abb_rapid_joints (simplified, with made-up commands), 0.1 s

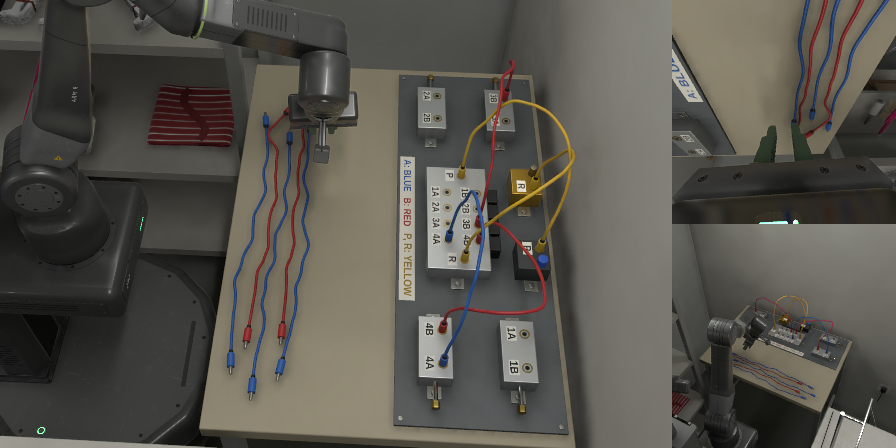R joints -13 30 85 28 66 84, 514 140 883, -5 43 -90, -99 -11 0, 20. Torso joints 329. Base. Camera 584 -811 1948, -3 57 -82, 100 5 0
MoveAbsJ [-12.5,29.6,84.9,28.0,65.5,84.3], v10, fine, tool0;
g_MoveTo 20.5;
Set_torso [329.1];
Set_base [0.0,0.0,0.0];

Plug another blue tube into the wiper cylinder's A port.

MoveAbsJ [-9.5,29.5,88.0,38.6,64.1,78.8], v500, fine, tool0;
Set_base [0.0,-0.1,0.0];
